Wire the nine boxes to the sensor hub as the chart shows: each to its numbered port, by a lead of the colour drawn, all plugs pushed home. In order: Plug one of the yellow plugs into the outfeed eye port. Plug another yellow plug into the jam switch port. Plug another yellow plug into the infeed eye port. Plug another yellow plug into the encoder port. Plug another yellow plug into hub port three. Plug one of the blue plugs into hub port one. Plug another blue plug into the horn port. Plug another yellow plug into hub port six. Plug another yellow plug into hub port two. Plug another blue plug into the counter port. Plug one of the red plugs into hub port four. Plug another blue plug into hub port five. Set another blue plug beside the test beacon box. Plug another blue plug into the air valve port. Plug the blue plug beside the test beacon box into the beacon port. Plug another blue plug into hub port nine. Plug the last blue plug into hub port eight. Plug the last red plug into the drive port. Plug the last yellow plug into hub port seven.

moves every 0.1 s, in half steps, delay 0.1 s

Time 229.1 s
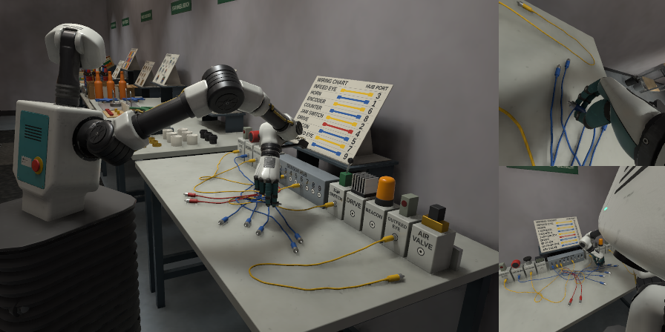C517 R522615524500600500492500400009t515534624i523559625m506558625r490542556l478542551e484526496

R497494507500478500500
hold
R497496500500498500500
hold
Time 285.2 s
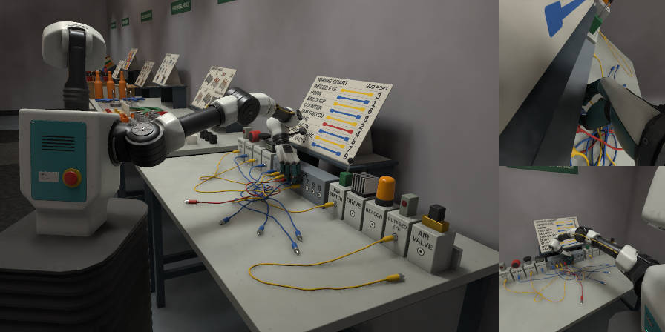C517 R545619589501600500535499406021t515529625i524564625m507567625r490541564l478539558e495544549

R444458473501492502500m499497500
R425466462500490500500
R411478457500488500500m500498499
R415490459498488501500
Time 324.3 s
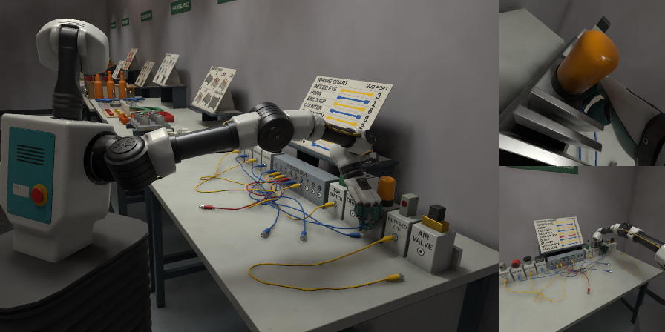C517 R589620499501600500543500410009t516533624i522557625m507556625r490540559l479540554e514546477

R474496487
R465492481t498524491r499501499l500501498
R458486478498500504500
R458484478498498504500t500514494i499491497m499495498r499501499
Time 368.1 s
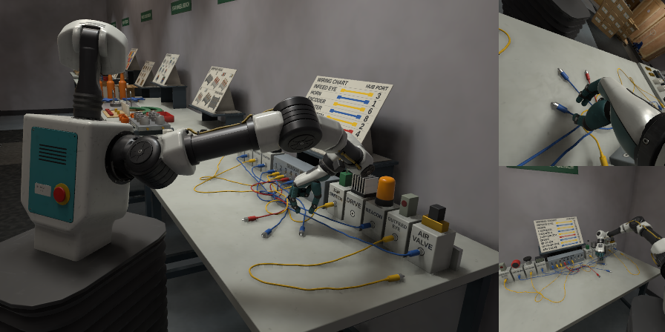C517 R546617512500600500403500523023t515527625i524566625m507566626r490540566l478539560e527541452

R488556479
R493534490
R496512498
hold
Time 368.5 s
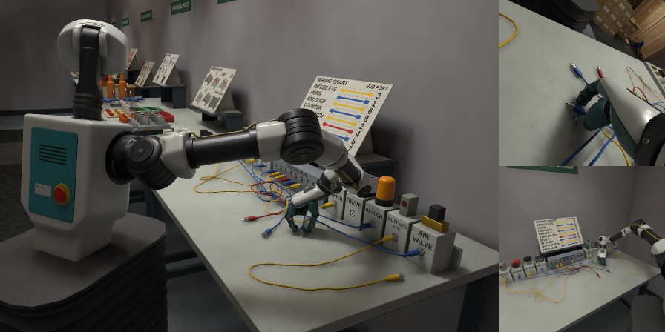C517 R545629508500600500403500523023t515527625i524566625m507566626r490540566l478539560e529546450

hold
hold
Rt500506500i500495500m500494500
hold
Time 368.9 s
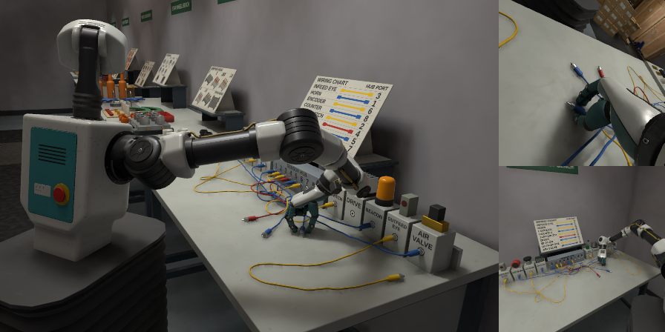C517 R545629508500600500403500523023t515527625i524565625m507566626r490540566l478539560e529546450

Rt500506500i500495500m500494500
Rt499508499i500495500m500494500
Rt499509499i500495500m500494500
Rt499509499i500494500m500494499
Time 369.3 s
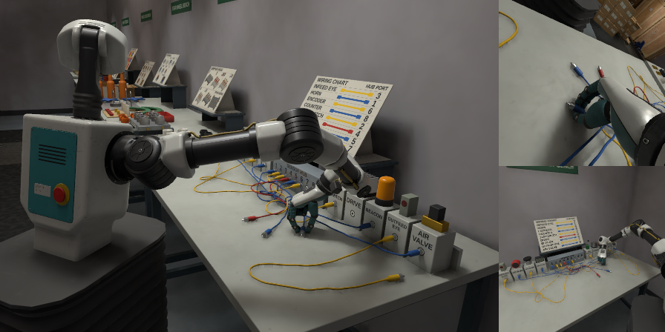C517 R545629508501600500403501523013t515530625i524559626m507558626r490540566l478539560e529546450

Rt500505499i500499500m500498499
Rt501513496i499496498m499495497r500500499l501500499
Rt501522492i498492496m499491495r500500497l501500497
Rt502527490i498490496m499489495
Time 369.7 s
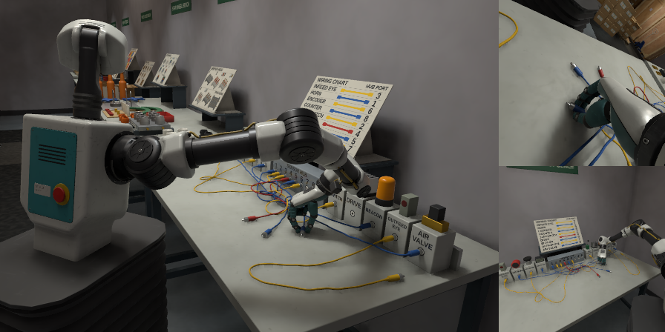C517 R545629508501600500403500523010t515531625i524557625m506556626r490540565l479539559e529546450

Rt502525491r500500497l501500497
Rt502525491i498490496m499489495r500500497l501500497
Rr500500497
Rr500500497l500500498
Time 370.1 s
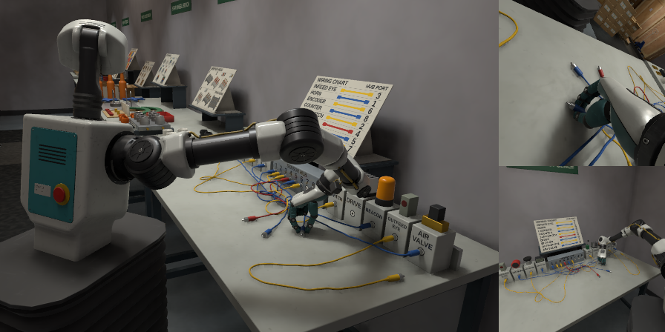C517 R545629508501600500403500523009t515532625i524557625m507556626r490540561l479539555e529546450

hold
Rr500501497l500500498
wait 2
R496498498r499501499l500501499
R496492498
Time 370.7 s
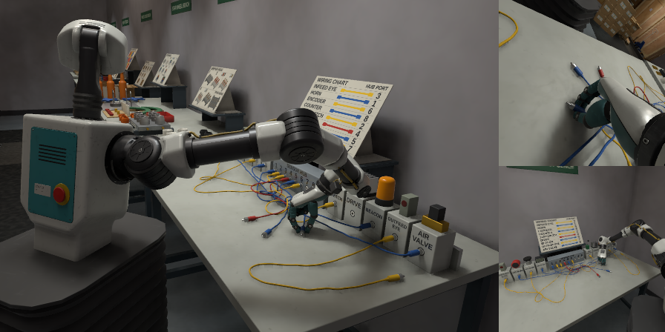C517 R545629508501600500403500523009t515532625i523557625m507556626r491541557l479539552e529546450

R496478498
R496460498r500501499l500501499
R496450498
R496448501
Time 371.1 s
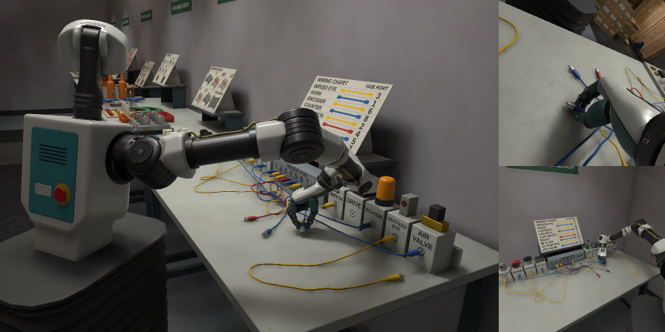C517 R545625508500600501403500523009t515532625i524557625m507556626r490542556l478541551e528546448

R497454500500494500500
R499466498500486500500
R502480496500470500500
R504488492499450498500
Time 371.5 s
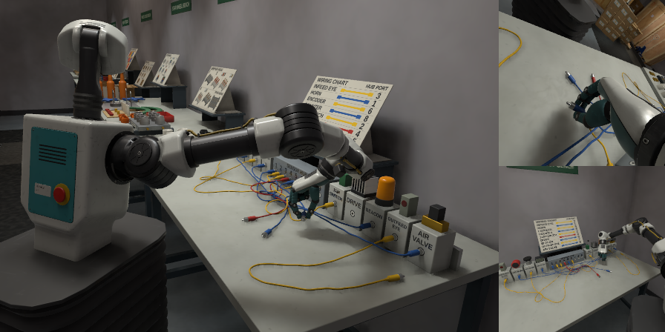C517 R545617508500600501401500516009t515532625i524557625m507556626r490542556l478541551e528543447

R505492494499438498500
R505492494500432500500
R507494493500434500500
R506494491500432500500
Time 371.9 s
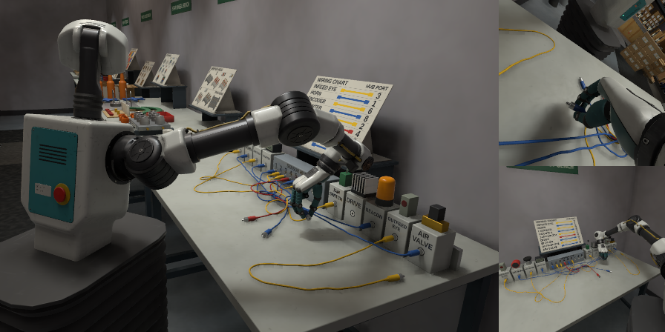C517 R547616507500600501404500473009t515533625i524557625m507556626r490542556l478541551e526538459

R506494491500432500500
R506492491500432500500
R507492493499432498500
R507492493499432498500
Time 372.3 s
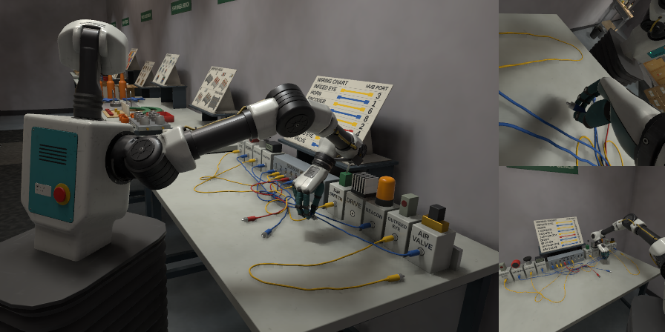C517 R549616505499600501427500432009t515533625i524557625m507556626r490542556l478541551e524535468

R507494493500432500500
R507494493500432500500
R506494491500434500500
R506492491500432500500
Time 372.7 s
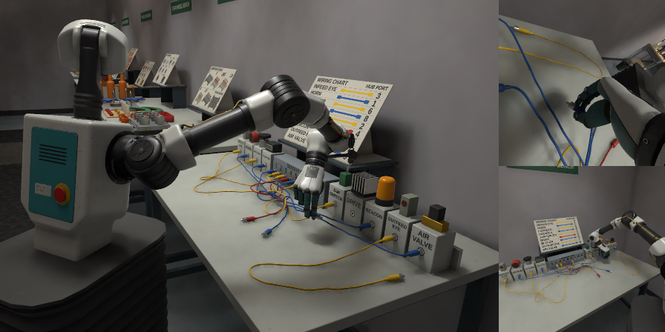C517 R551615504499600500467500406009t516533625i523557625m507556626r490542556l478541551e522530471

R507492493500432500500
R507492493500432500500
R505494494499442498500
R503494493500458497500
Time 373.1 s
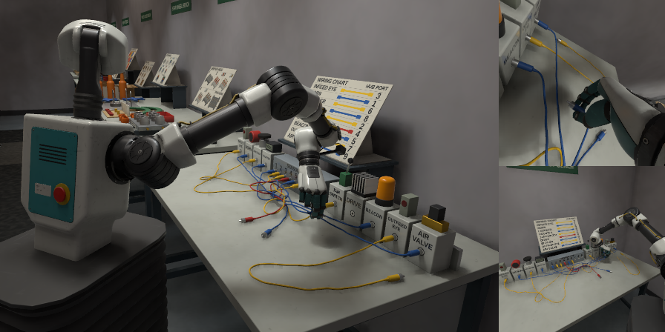C517 R553614503499600500514500401009t517532625i523557625m507555625r490542556l478541551e520525469

R499496496500476500500
hold
R499496498t498525491i498488496m499492496r500501500l500501500
hold
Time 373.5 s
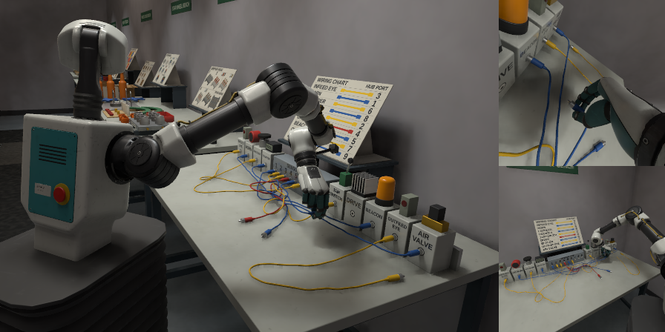C517 R553614502499600500528500404009t518532625i523558625m507554625r490542556l478541551e519524466

hold
hold
hold
hold
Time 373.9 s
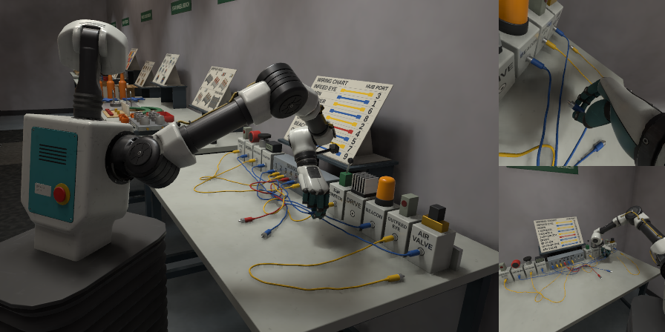C517 R553614502499600500528500404009t517532625i523558626m506554625r490543556l478542551e519524466

Rt497525491
hold
hold
hold
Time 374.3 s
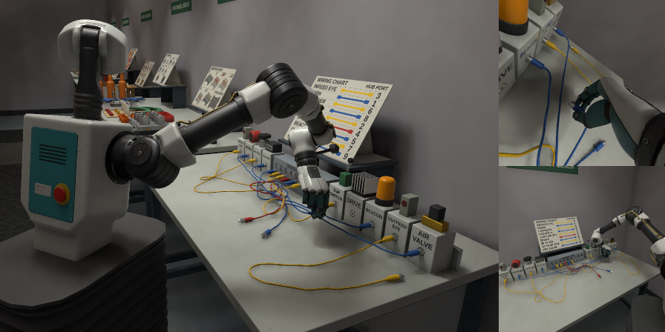C517 R553614503499600500528500404009t517532625i523557626m506554625r490543556l478542551e519524466

hold
hold
hold
hold
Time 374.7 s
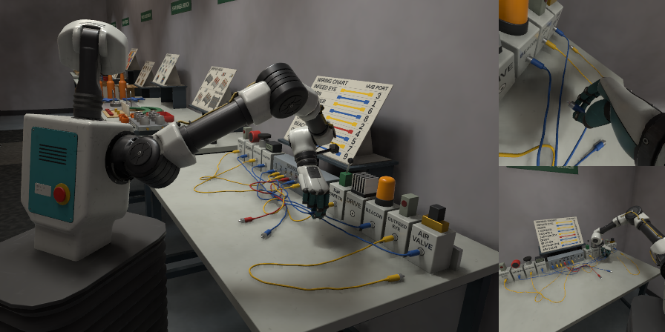C517 R553614502499600500528500404009t517532625i523557626m506554625r490543556l478542551e519524466

hold
Rt497525490
hold
hold
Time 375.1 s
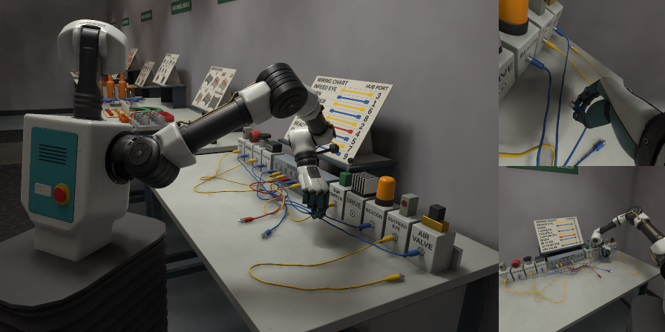C517 R553614502499600500528500404009t516532625i523557626m506554625r490543556l478542551e519524466

hold
hold
hold
hold
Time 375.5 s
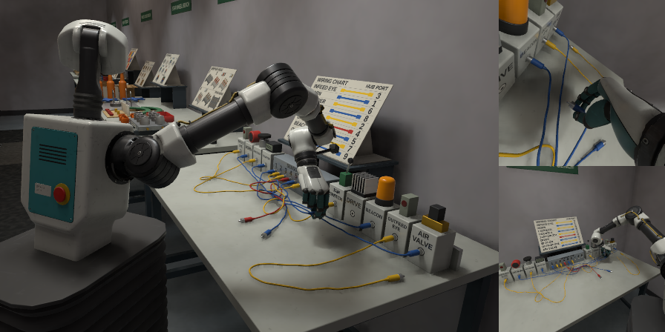C517 R553614503499600500528500404009t516532625i523557626m506555625r490543556l478542551e519524466

Rt496525491m500493497
hold
B505501507
B515503520
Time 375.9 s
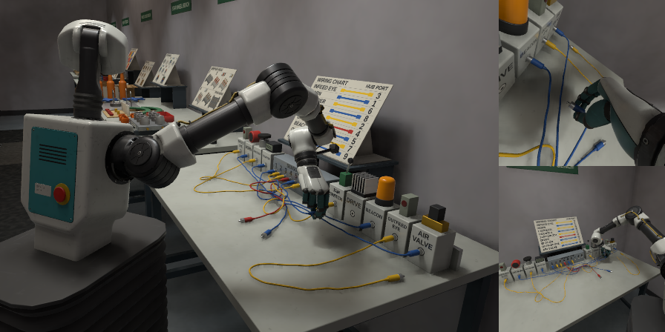C517 R553614503499600500528500404009t515532625i523557626m507555626r490543556l478542551e519524466

Rt498525491i498490496m499491495 B525506534
B533509544
Rt503523492m498487493 B535509547
B532508542
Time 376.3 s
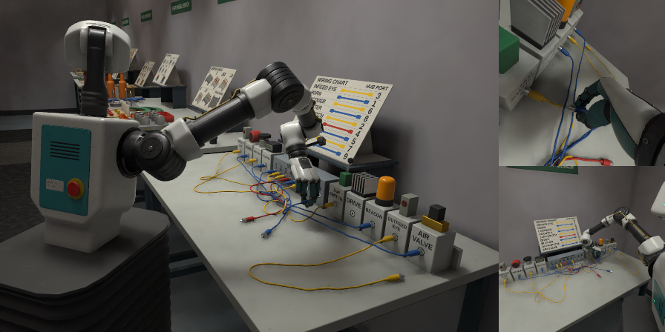C517 R550614530499600500538500408008t510534624i523555625m508559627r490543556l478542551e519524487

Rt506522492m498486493 B523506531
B511503516
hold
hold
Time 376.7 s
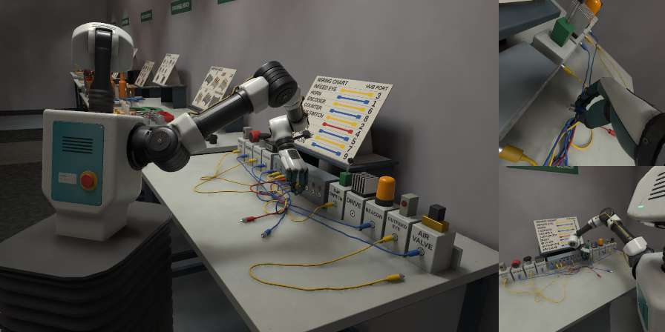C517 R545614550499600499545500411008t511533624i523556625m506558626r490543556l478542551e518524507

R497498500502500499500t506523492
hold
hold
hold
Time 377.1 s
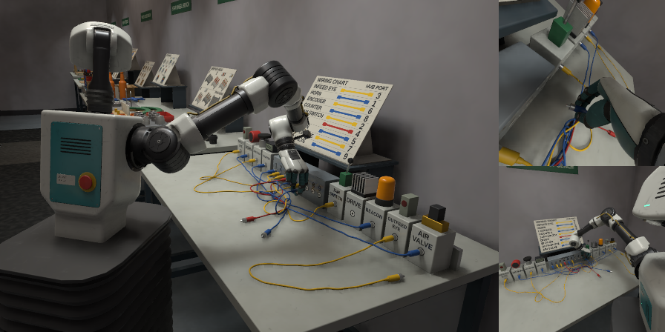C517 R545614550499600500545500411008t512533625i523556625m506558626r490543556l478542551e518524508

hold
R521496505503510493500t506523492
R544498513505520487500
R557508519507524483500
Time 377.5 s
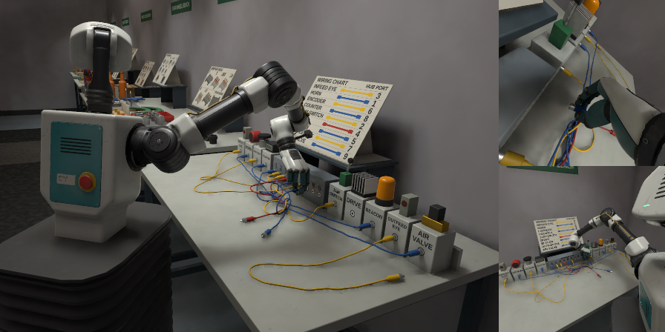C517 R547614550501600501543500410009t513533625i523556625m506557626r490543556l478542551e518524508

R551518518506522484500
R531522510505514489500
R510520503
R499510498
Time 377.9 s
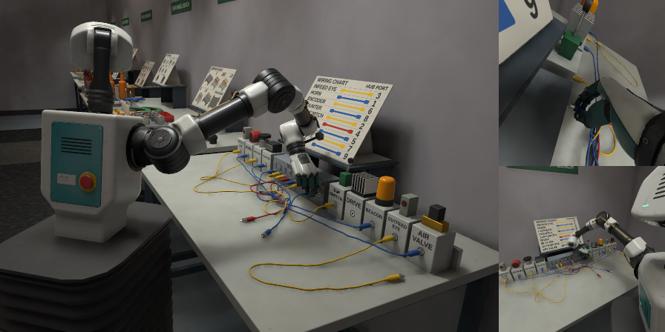C517 R557618554511599503530500405009t514533625i523557625m506557626r490543556l478542551e518528515

R498502497
hold
hold
hold
R502496503499492498500t506524491i498489496
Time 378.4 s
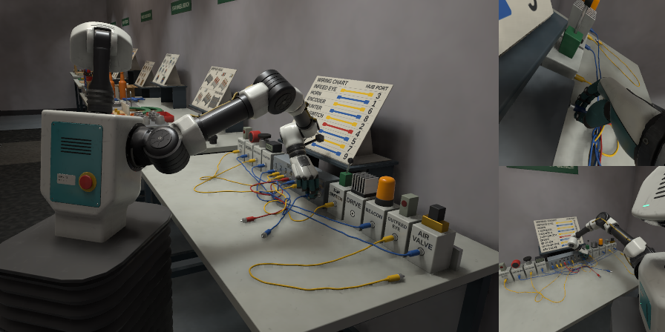C517 R557620554511599504530501404009t514533625i523557625m506557626r490543556l478542551e518529515

R506496505499484498500
R506496505
R508496504
R510496503
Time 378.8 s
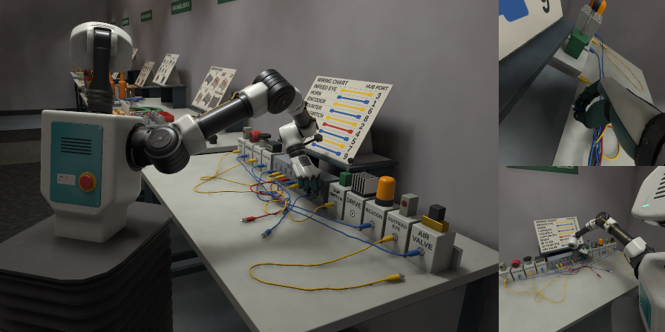C517 R559620555511599504536500407009t515533625i523557626m506556626r490543556l478542551e518529516

R510496503
hold
hold
hold
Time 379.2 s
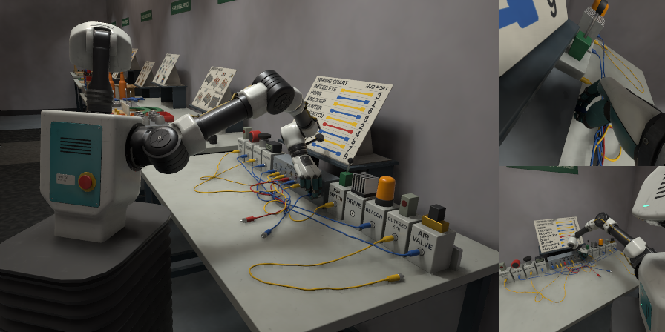C517 R560620556511599504536500407008t513533625i523557625m506557626r490543556l478542551e518530517

R503496500t507528489i498487494m499486493
R506496501i498486494
R508496504t508529488
R511496505500500497500
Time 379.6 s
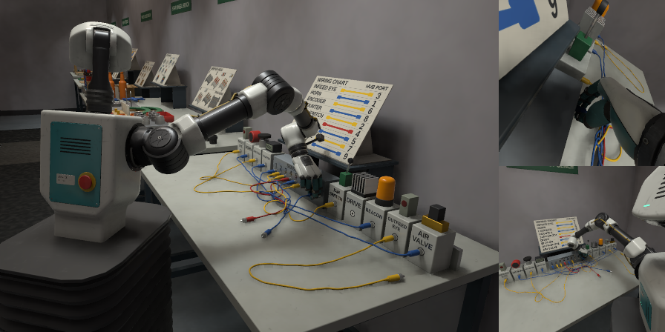C517 R560620556511599504536500407008t513533625i523556625m505557626r490543556l478542551e518530517

R512496506
R515494507
R512494506
R511494505
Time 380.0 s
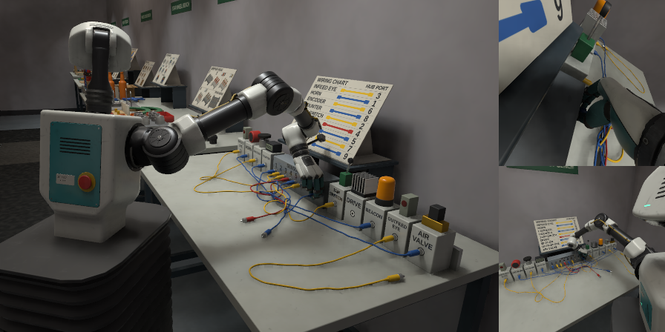C517 R562620556511599503536499407008t512533625i523556625m505557626r490543556l478542551e518531518

hold
hold
Rt511529488m500485492
hold
R505494504
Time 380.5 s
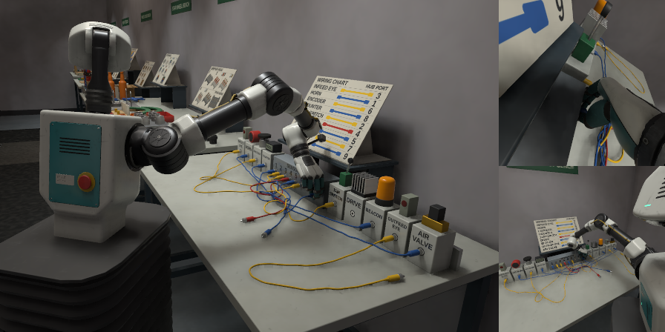C517 R562620556511599503536499407008t512533625i523556625m505557626r490543556l478542551e518531518

R501494502
R497494500
R494494499
hold
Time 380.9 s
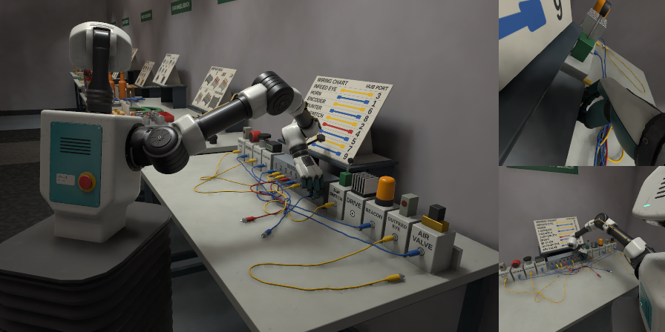C517 R561620556512599504537499407008t513533625i523556625m505557626r490543556l478542551e518531518

R496492498
hold
hold
hold
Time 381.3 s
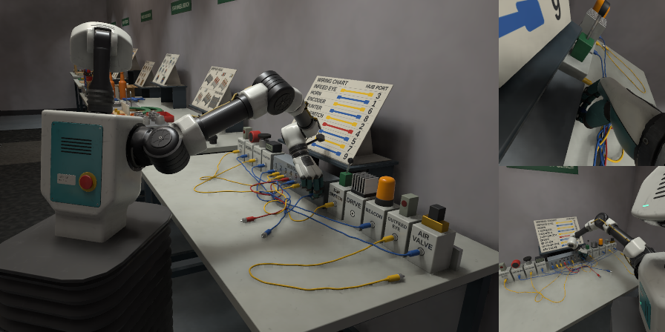C517 R561620556512599504537499407008t514533625i523556625m505557626r490543556l478542551e518530517

R497494500500500500500t505515495i499493497m501492496
Rt499500500i500499500m500499500
Rt500498500i500502500m499502500
Rt500496500i500504500m499504500
Rt501494499i500508499m500509499r500499502l500499501
Rt501496500i500507500m501508499r500498504l501498505
Rt501499500m501504499r500499503l500499503
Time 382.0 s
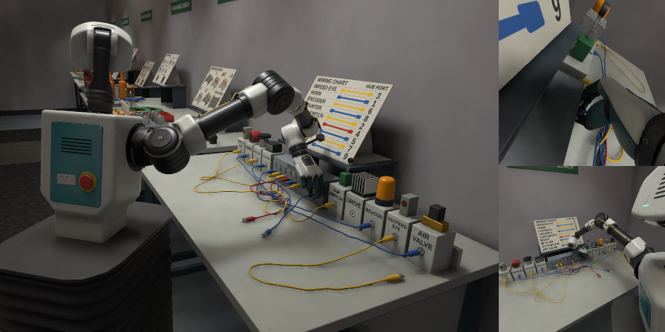C517 R561620556512599504537499407018t514528625i523561625m505562626r490542557l478542551e518530517

Rr500499506l501499505
Rm501499500r500499505l501499504
Rr500499505
R497488500l500500502
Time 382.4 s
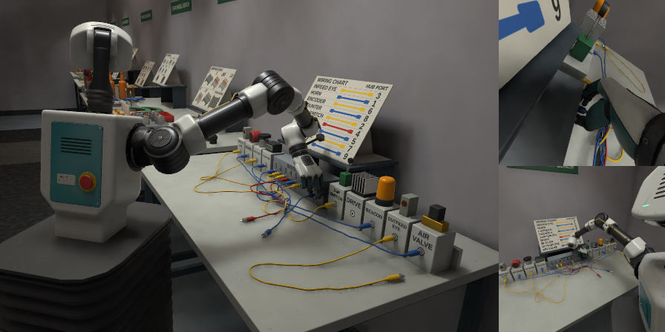C517 R561620556512599504537499407024t514527625i523566625m506566625r490540563l479540557e518530517

R497470500l500500501
R480456492500506500500
R451452478500516500500
R442462477500536503500
